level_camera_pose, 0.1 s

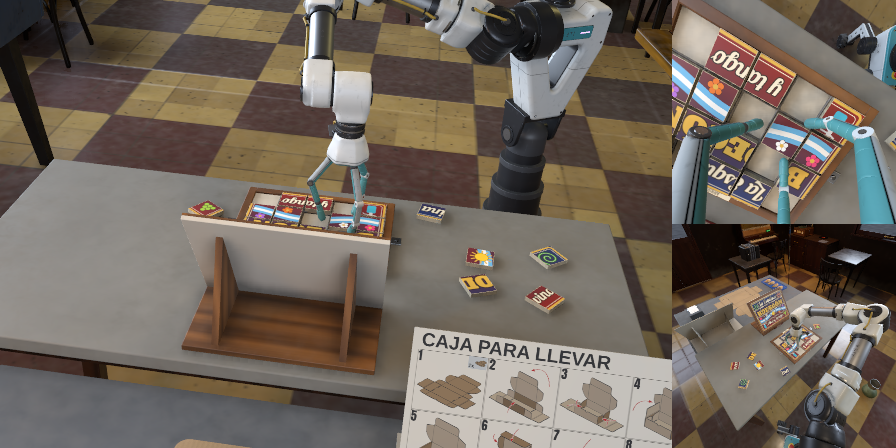R 71 912 1436, 0 100 0, 99 0 -12, 72, tips 0 -42 199, 36 21 199, -37 21 199. Base. Camera 936, 3 54 84, 100 -6 0
R518728609500600500599500488072t500500500i500500500m500500500 B500500500

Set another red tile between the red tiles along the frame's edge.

R519725608500600500599500488071
